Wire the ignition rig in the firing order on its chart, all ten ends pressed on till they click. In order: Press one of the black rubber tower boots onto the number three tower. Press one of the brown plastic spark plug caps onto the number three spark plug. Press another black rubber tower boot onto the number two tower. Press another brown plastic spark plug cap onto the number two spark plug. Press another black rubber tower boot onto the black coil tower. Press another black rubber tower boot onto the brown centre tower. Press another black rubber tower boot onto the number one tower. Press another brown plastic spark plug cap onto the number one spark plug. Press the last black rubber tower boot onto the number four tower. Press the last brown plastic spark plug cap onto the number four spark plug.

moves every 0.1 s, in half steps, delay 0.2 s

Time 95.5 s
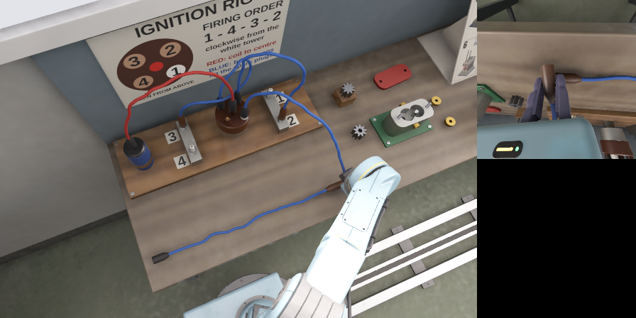C570 R574726316500598518418510443018e530651243

R453458588511476519500
R450466593513474523500
R449466595513474523500
R451468594511474524500
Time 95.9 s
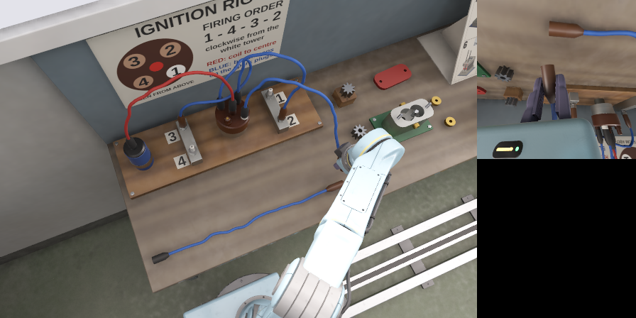C570 R566715331487597522425505434018e530653251

R449468595511474524500
R452468593513476523500
R451466594513476523500
R450468593511474524500
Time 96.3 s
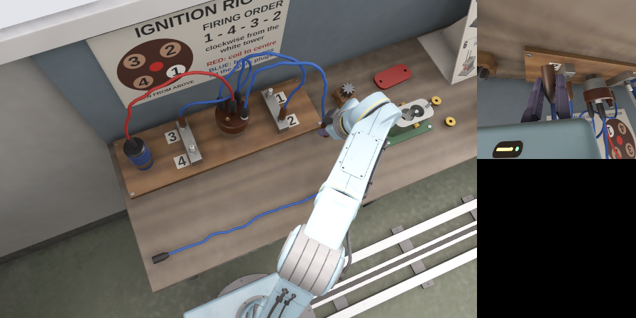C570 R555708351466591525440499420018e534659266

R446472591511474524500
R433480582513474523500
R423492568512476521500
R420506543510482518500
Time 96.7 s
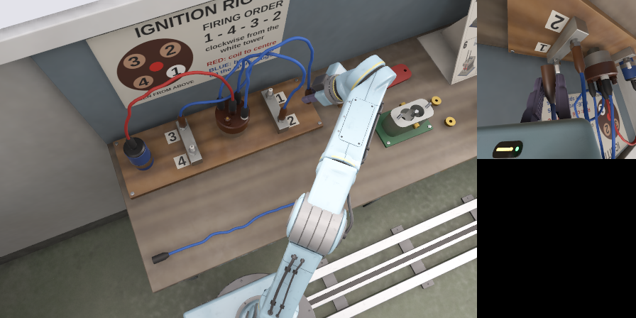C570 R543701372447581524457498410018e540670284

R425520518506488513500
R443520498
R465518495501498502500
R484508494
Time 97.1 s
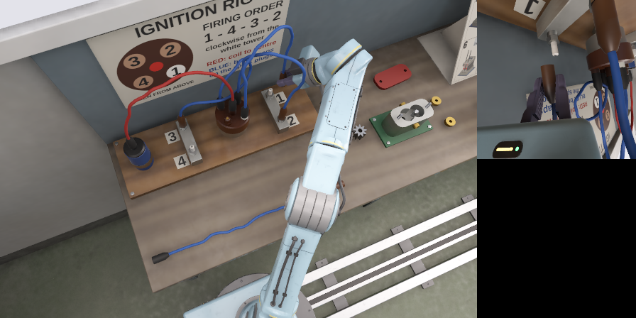C570 R527701381433572521470500405018e539676293

hold
hold
hold
hold
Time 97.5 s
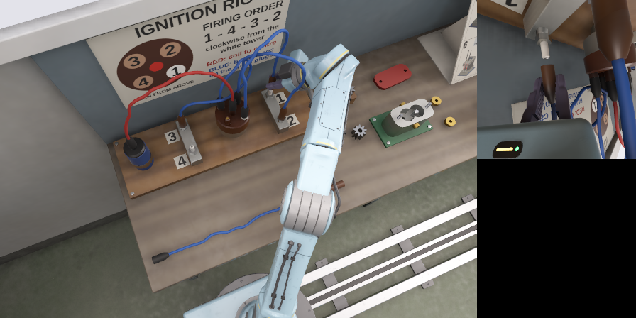C570 R522704380433571520471500404018e537674291

R500504500
R502506499
R502508499
R502508499
R500510500
R500514500
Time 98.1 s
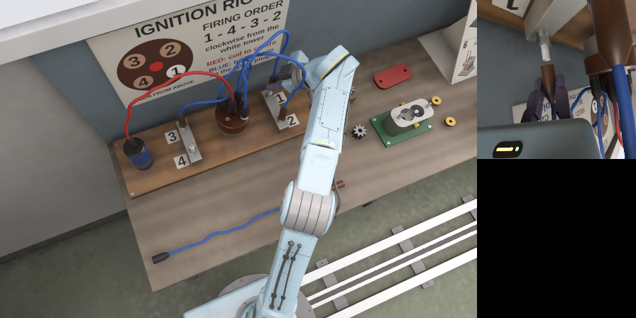C570 R522705380433571520471500404018e537674291

R500520500
R500524500
R503532501
R503530498
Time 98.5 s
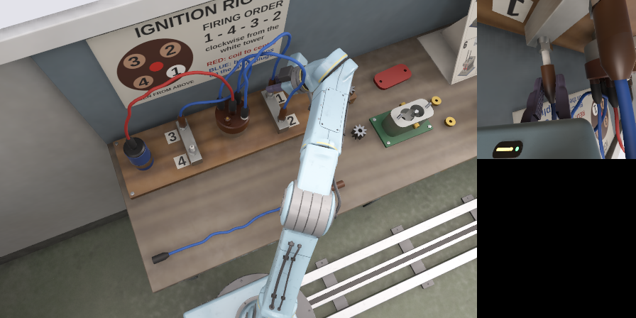C570 R522707380432571521471501404018e537674290

R502532499
R502534499
R502540499
R500546500
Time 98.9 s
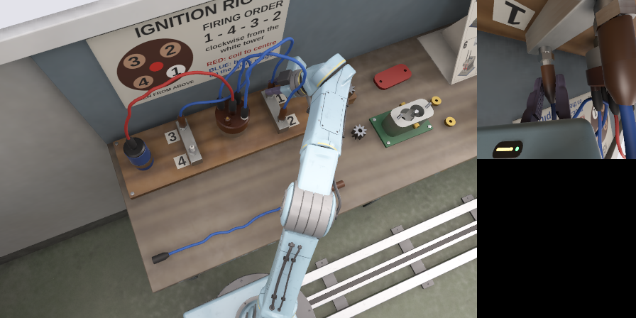C570 R522711380432570522471502404018e537673290

R500546500
R500544500
R502520499
R502508499
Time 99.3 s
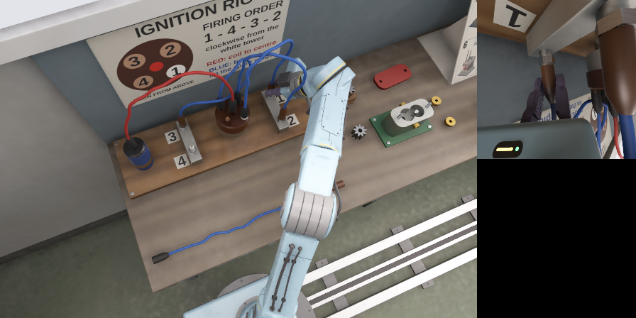C570 R522712380432569523471503404019e537673290

R502500499
R503494498
hold
hold
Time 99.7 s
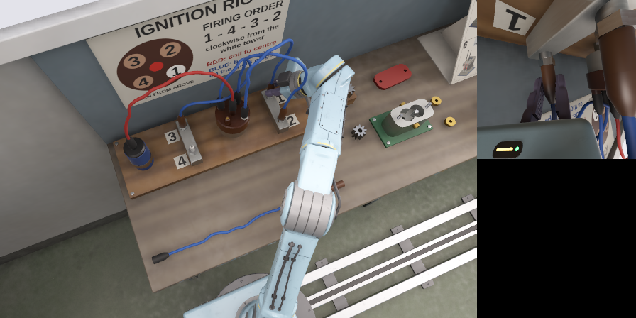C570 R522712380432570521471501404018e537674290

hold
R503496498500500500510
R503496498500500500505
hold
R500502500
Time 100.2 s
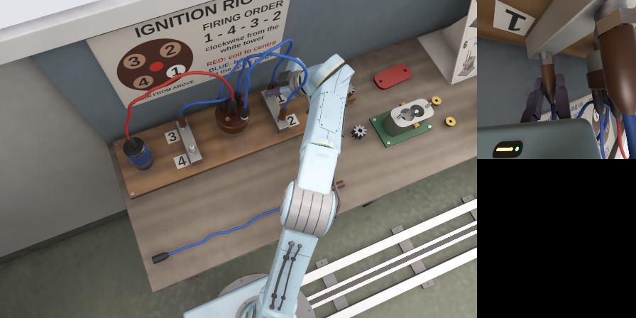C570 R522712380432571520471500404022e537674290

hold
hold
hold
hold
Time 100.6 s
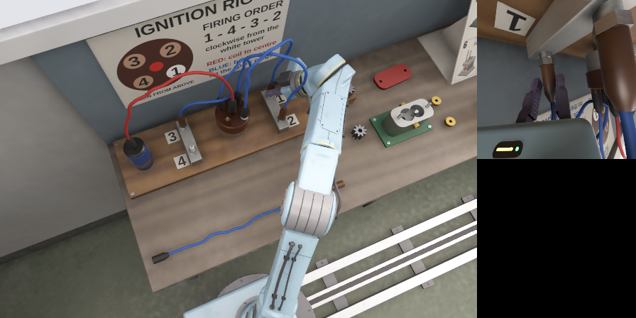C570 R522712380432571520471500404024e537674290

R514486495
R529468490
R548450482497504499500
R559440477493508500500
R566442462486514500500
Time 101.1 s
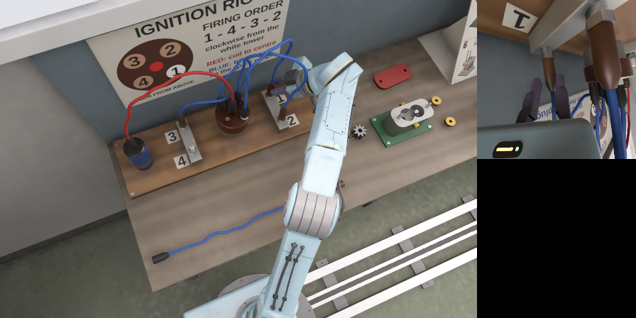C570 R527708378432571521471500404024e539673290

R564454449477520499500
R554468441473524499500
R543484442473524499500
R537494441473526499500
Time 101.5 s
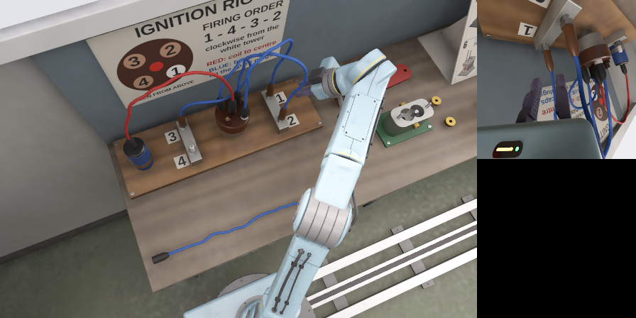C570 R540696369436574520459488410024e543671285

R531498440473526499500
R522504436473524499500
R512506433473524499500
R500508432472524498500
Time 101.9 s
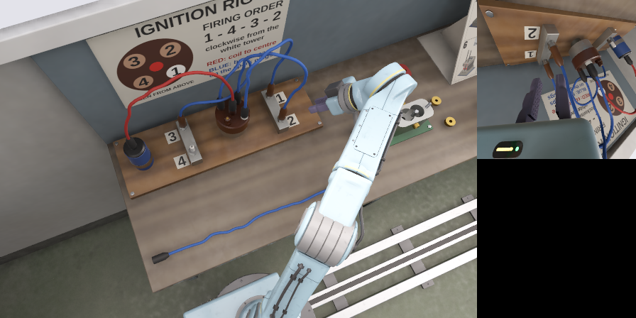C570 R548695356439578516442471423024e543665277

R485510435472524498500
R468516439472526498500
R457518440473526499500
R444520444473524499500
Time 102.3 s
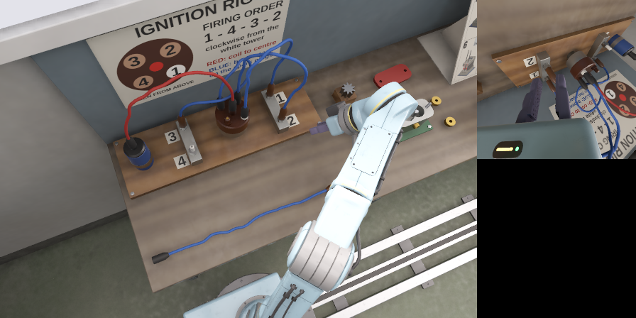C570 R547697342443581511429458443024e538659266

R438522445473524499500
R431526445472526498500
R429526442472526498500
R425526440473524499500
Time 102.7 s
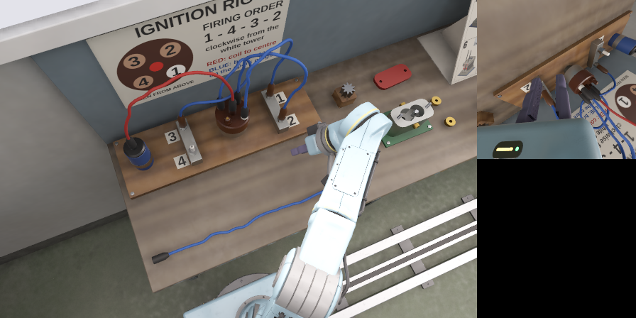C570 R535702330445583505420449467024e531654254

R427526439473524499500
R427528439473526499500
R427528439473526499507
R429526442471526500500
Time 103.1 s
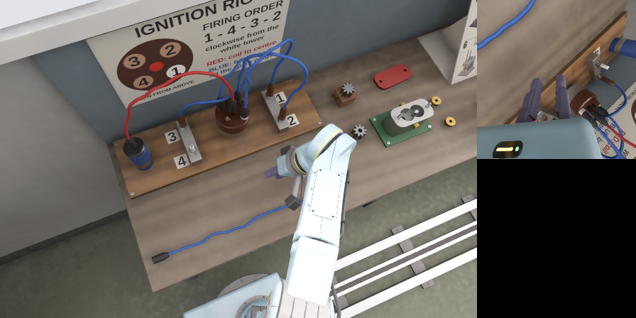C570 R519708316446584498416446494024e526651241

R431524445470526499500
R433520449472526498500
R436520452473524499500
R439518457473524499500
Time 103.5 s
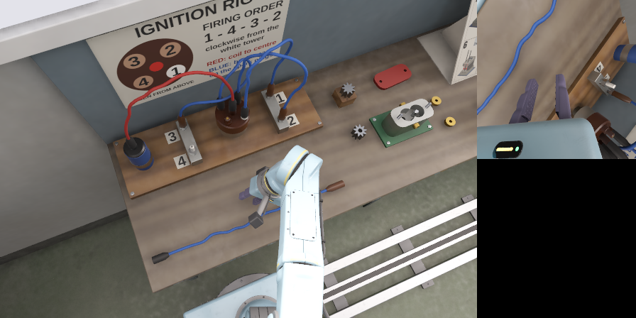C570 R503713304446584491417449522031e524650231

R447516461473526499500
R449512465473526499500
R452512470473526499500
R456510474473526499500
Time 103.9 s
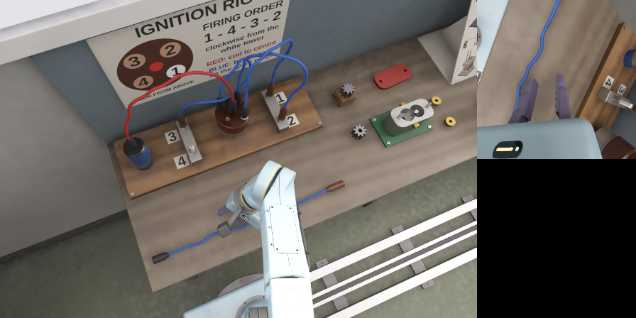C570 R491717294444582485423457547031e523650225

R458506478473524499500
R462504483473524499500
R464506483473526499500
R465504485471526500500
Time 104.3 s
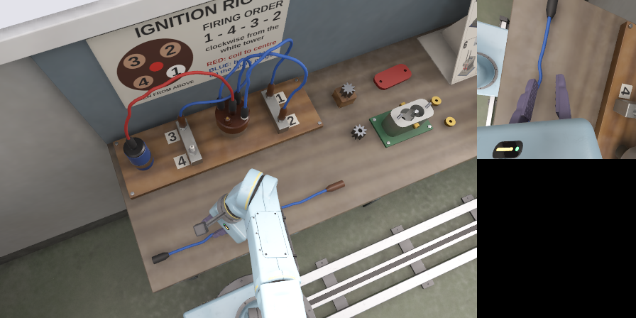C570 R481719289442579479434469569031e522650224

R464504486471526500500
R460504484473526499500
R454506478474524498500
R446510471478520500500
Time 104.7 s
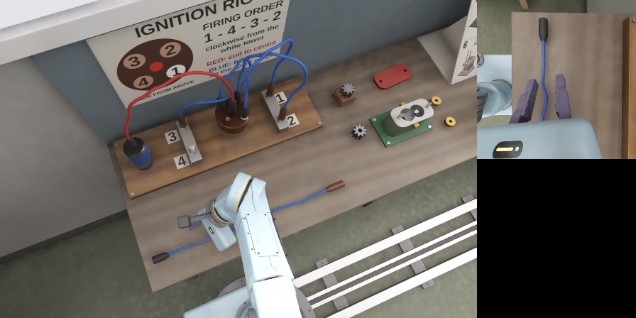C570 R473720285438574475449486585031e522650225

R440514466484516501500
R451512471490508500500
R469508480
R486504490
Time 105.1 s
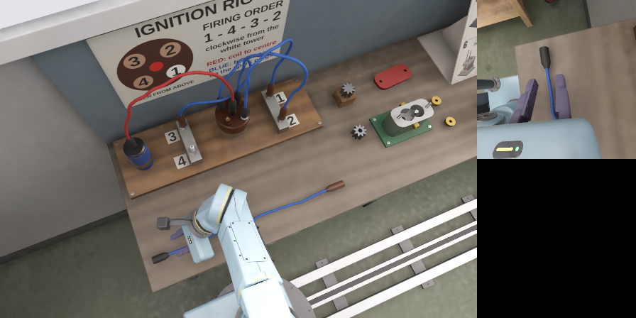C570 R461722279435571473462500592031e521650224

hold
R500500500
R500500500500502500500
hold
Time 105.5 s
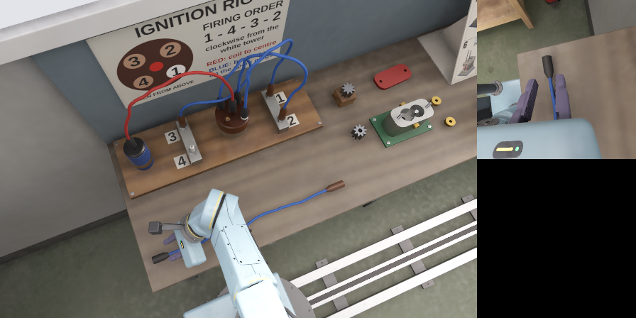C570 R459723277435571473462501592031e520650224

hold
R494510495
R486522490500498500500
R479530487
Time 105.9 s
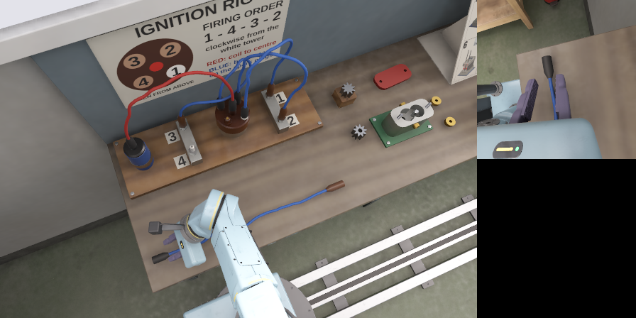C570 R458723277435571473463501593031e520650224

R479532487
R480528489
R484524494
R489516495
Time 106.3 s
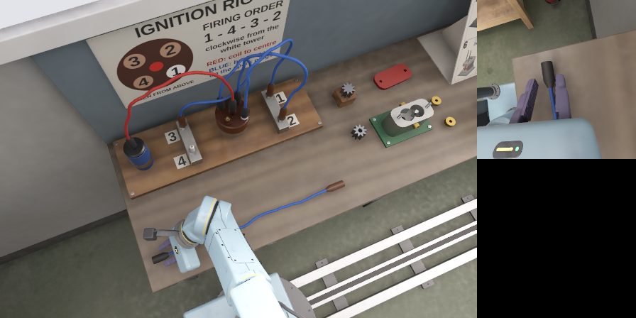C570 R454730274435571473462501592031e520650227

R492510496
hold
hold
R500502500500500500470
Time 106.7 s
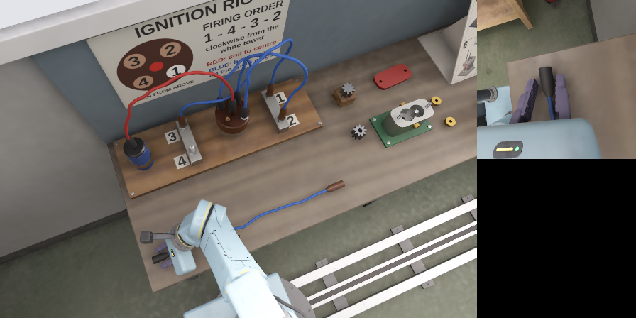C570 R452733273435571473462501592031e519650229

hold
hold
hold
hold
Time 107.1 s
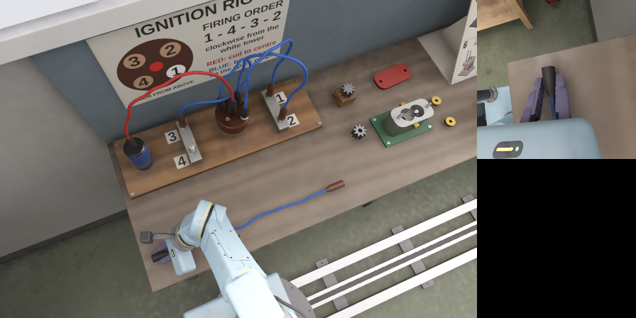C570 R452733273435571473462501592019e519650229

hold
hold
hold
R500482500
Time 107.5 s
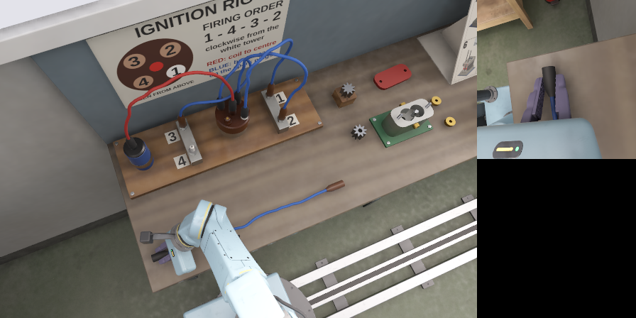C570 R452733273435571473462500592018e519650229

R500458500502500499500
R500432500507500495500
R501416502511500488500
R505412507516498481500
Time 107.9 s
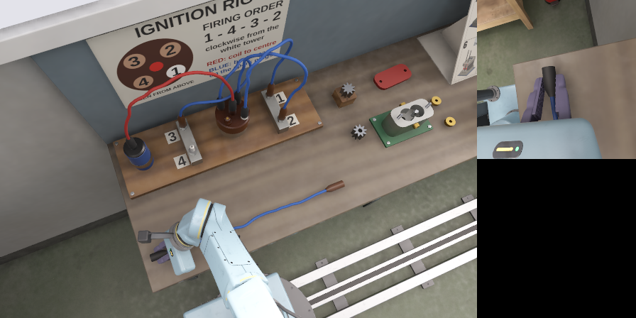C570 R452727273435572473462500592018e520650226

R508416512522498475500
R512428521524498474500
R515442529524496474500
R519456535522496473500
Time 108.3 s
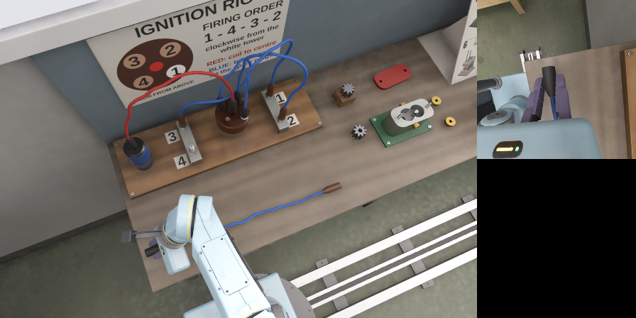C570 R453708275447583484460493591018e522650216

R520466537524496471500
R520472537524494471500
R520476537522494473500
R521480541522494473500
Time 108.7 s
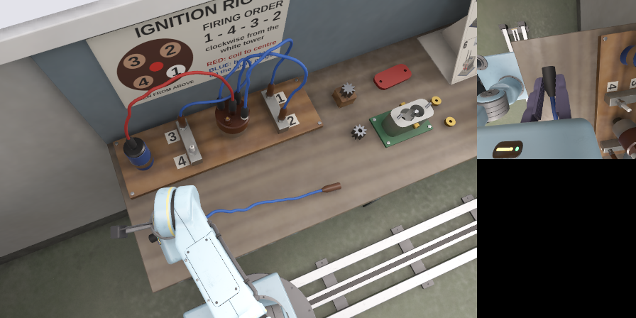C570 R458699283466594498455485588018e521650216

R523480545523492470500
R526478548523492470500
R528478551521492471500
R533472562521490471500
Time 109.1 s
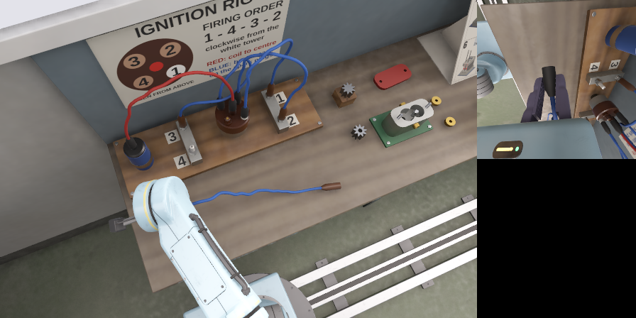C570 R462694292486598513447481582018e520650220

R538468573520490472500
R544470586518490470500
R547476594518490470500
R548484598517490471500
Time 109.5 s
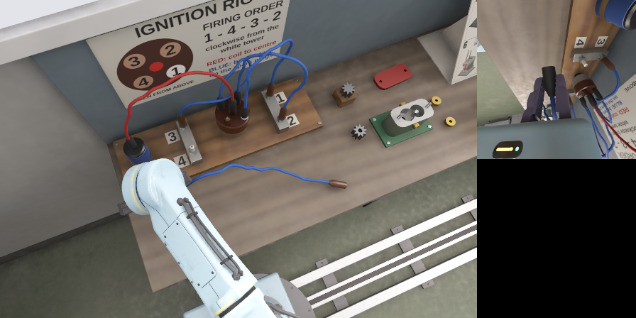C570 R470688306505596528437482575018e518650228

R549492600517490471500
R547500596517488471500
R545502590517488469500
R543504584517488469500
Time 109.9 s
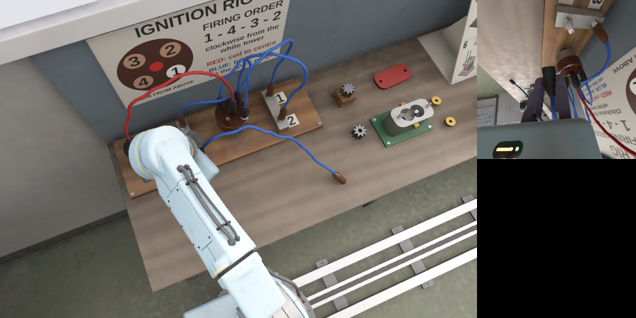C570 R480685328522589540428487568018e516651240

R540506579516488470500
R538514573512490475500
R534524567508492480500
R525528544505494489500
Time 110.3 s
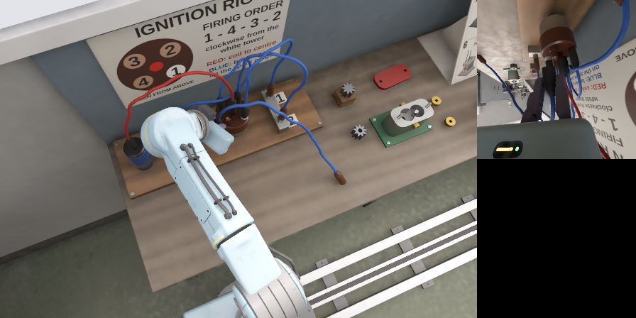C570 R489686346537577553420497560018e515653250

R511524519502498496500
R505514507502500499500
hold
R502500499
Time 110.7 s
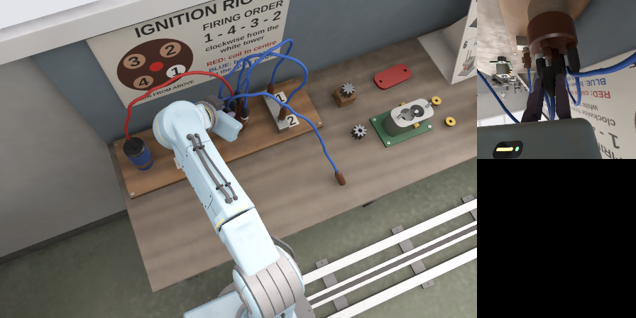C570 R493691354540572556418501558018e514654255

hold
hold
hold
hold
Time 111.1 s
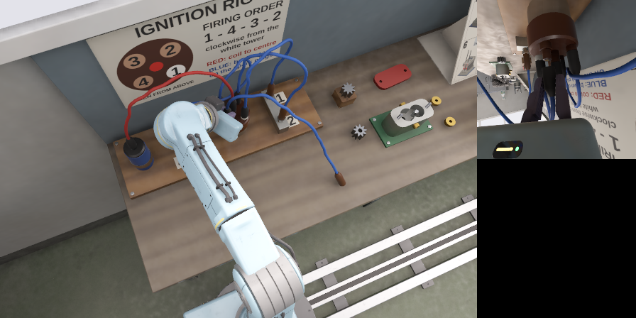C570 R494691354540572556418501557018e514654255

R501504502499500498500
R501508502
R499510503
R501510502
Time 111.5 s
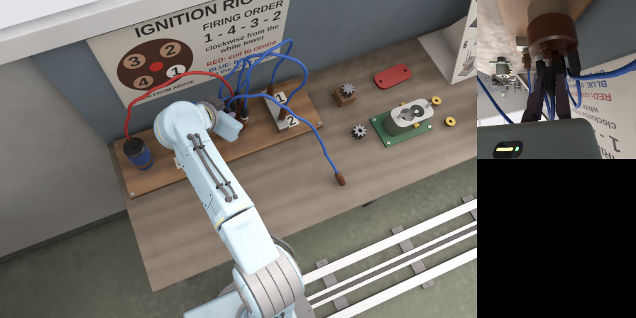C570 R494692355541572556418501557018e514654255

R501514502
R502514499
R500514500
R500516500
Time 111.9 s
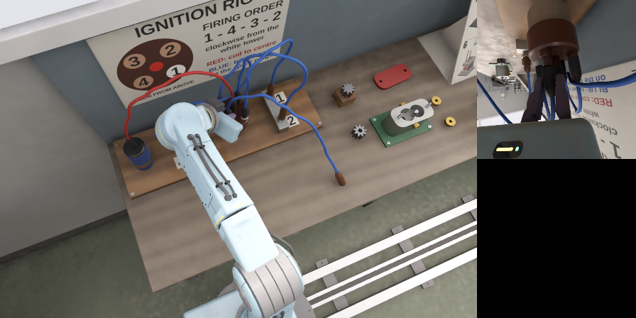C570 R494694355541572556418501557018e514655256

R500518500
R501522502
R501524502500500500500
R501530502
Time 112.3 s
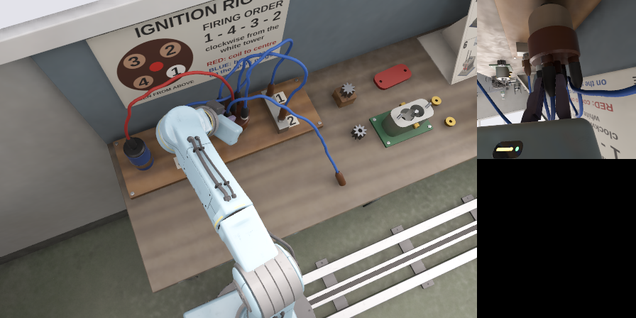C570 R494697355541572557418501557018e514654256

R502534503
R502534503
hold
hold
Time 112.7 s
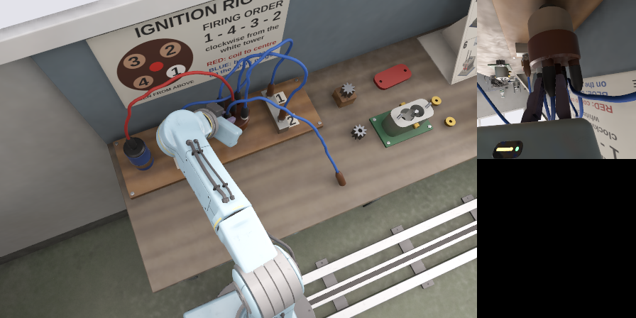C570 R494698355541570558418501557018e514654256

R502522503
R501512502
R501504502
R501498502
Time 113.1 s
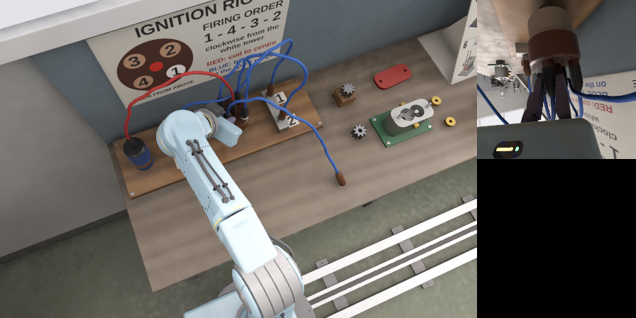C570 R494698355541570558418501557018e514654255

hold
hold
hold
hold
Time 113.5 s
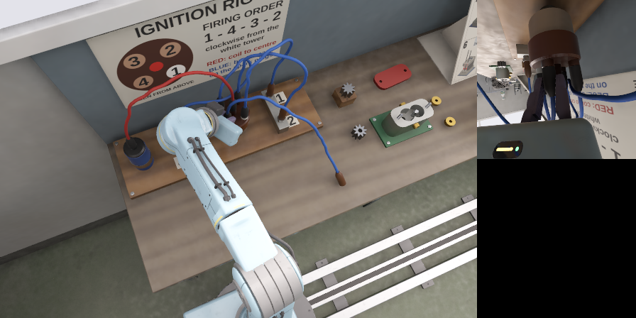C570 R494698355541572556418501557018e514655256

hold
hold
R501500502500500500510
R501502502500500500505
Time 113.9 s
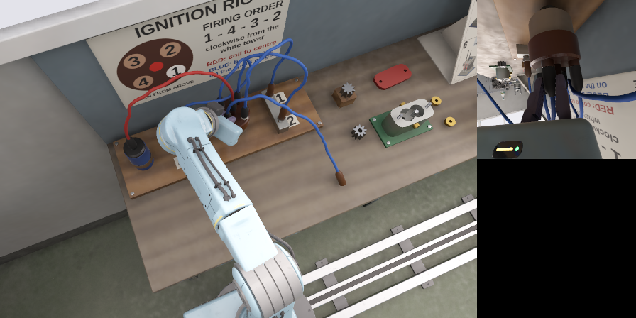C570 R494698355541572556418501557018e514655256

hold
hold
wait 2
R490486490
R483470475
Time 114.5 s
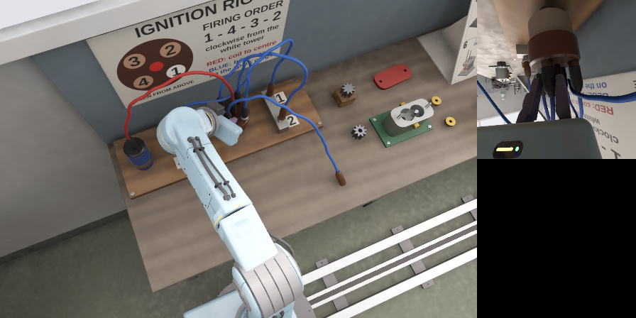C570 R494698355541572556418501557023e514655256

R481454455497496499500
R496452445493490497500
R535476445489482495500
R571506451483474492500
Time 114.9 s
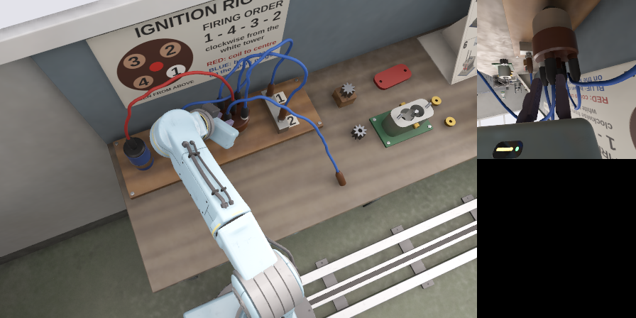C570 R491692350540572556418502557023e514653252

R590524458480470492500
R591528462478468493500
R591530467478470493500
R589530468480470492500
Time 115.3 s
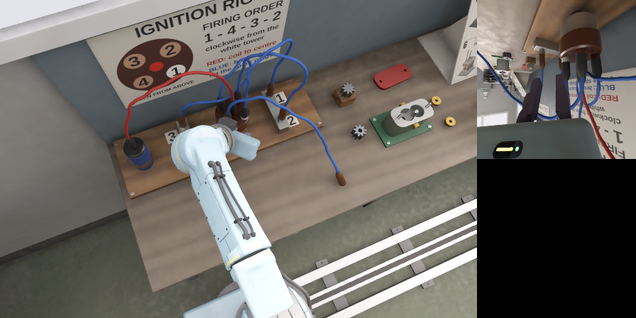C570 R503691339534577554409512540023e519650236

R590532465480468492500
R590530465479468490506
R593530466479468490500
R588530466480468492500
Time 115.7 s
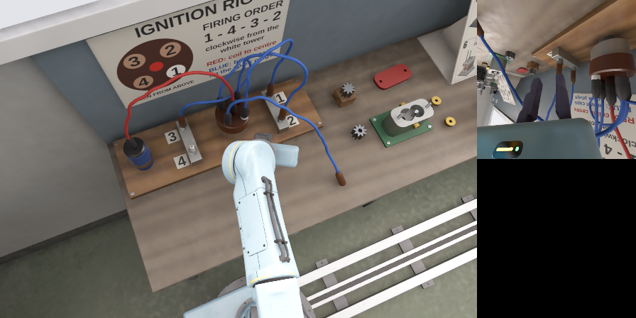C570 R523698332527583549404521516023e521650226

R588530466480468492500
R592530464479468490500
R591534467477468491500
R586538470480470492500
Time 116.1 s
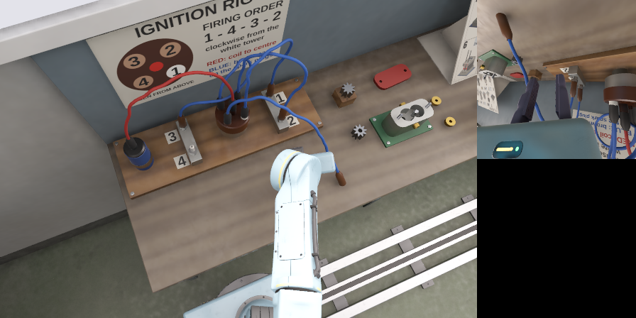C570 R543705325521588542405528489029e523650223

R577546479484476494500
R564550488489484495500
R539544500495492496500
R518532505498496497500
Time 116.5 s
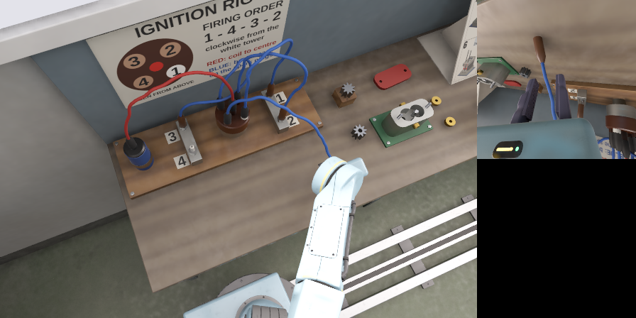C570 R561713318518593533411530465029e525650226

R506518505
R501506502500500500500
hold
hold
